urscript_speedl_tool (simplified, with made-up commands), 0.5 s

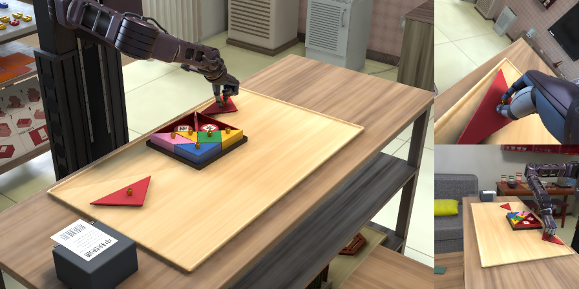R 8 809 1631, 0 100 0, 57 0 82, 3, tips 13 27 105, 13 49 105, 6 37 61, -8 34 55, -18 33 49. Base. Camera 838, -1 51 86, 100 1 0

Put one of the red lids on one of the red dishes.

speedl(in_tool([-0.004, -0.067, -0.130, 0.00, 0.00, 0.05]), a=5)
rq_move(255)
set_thumb([0.000, 0.005, -0.002])
set_index([0.001, -0.007, -0.002])
set_middle([0.000, 0.000, -0.008])
set_ring([-0.002, 0.000, -0.006])
set_little([-0.001, 0.000, -0.003])
set_base([0.000, 0.000, 0.000])
